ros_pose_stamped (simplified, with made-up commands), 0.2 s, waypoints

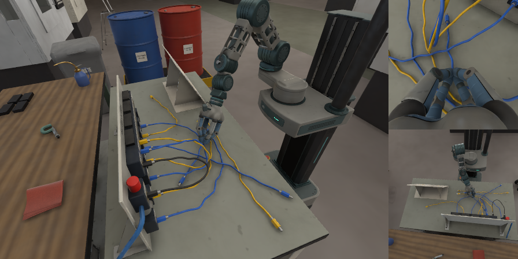R 508 61 44, 48 41 -78, 5 -90 -44, 0, tips 0 -8 160, 10 0 160, 0 11 160, -11 0 160. Base. Camera 693 653 632, -18 -74 -65, -96 28 -6
pose: {position: {x: 0.5081, y: 0.0608, z: 0.0445}, orientation: {x: -0.942, y: 0.034, z: -0.245, w: 0.226}}
gripper: {position: 0.0001}
thumb: {thumb_x: 0.0000, thumb_y: -0.0085, thumb_z: 0.1598}
index: {index_x: 0.0097, index_y: 0.0000, index_z: 0.1602}
middle: {middle_x: 0.0000, middle_y: 0.0106, middle_z: 0.1604}
ring: {ring_x: -0.0107, ring_y: 0.0000, ring_z: 0.1604}
base: {forward: 0.0000, left: 0.0000, turn_left: 0.000}

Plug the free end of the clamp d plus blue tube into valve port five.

pose: {position: {x: 0.5082, y: 0.0608, z: 0.0445}, orientation: {x: -0.942, y: 0.034, z: -0.245, w: 0.226}}
gripper: {position: 0.0000}
thumb: {thumb_x: 0.0000, thumb_y: 0.0114, thumb_z: 0.1481}
index: {index_x: -0.0183, index_y: 0.0000, index_z: 0.1425}
middle: {middle_x: 0.0000, middle_y: -0.0178, middle_z: 0.1425}
ring: {ring_x: 0.0178, ring_y: 0.0000, ring_z: 0.1425}
base: {forward: 0.0002, left: 0.0000, turn_left: 0.000}
